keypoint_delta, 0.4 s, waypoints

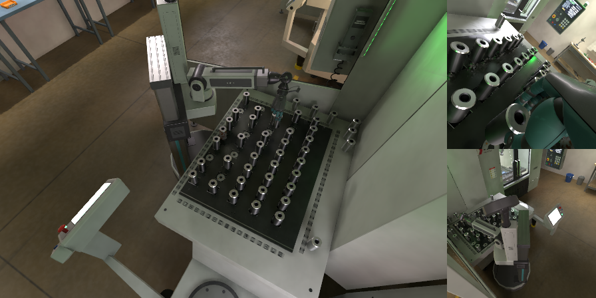R 338 1051 957, -1 100 -7, -31 -7 -95, 40, tips 15 16 122, 24 72 123, 6 71 123, -8 28 64, -17 31 56. Base. Camera 1216, 0 83 56, 100 0 0

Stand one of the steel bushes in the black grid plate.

R475559511495498488496501519t503535488i498482496m500484494r500500499l500500501 B500500500
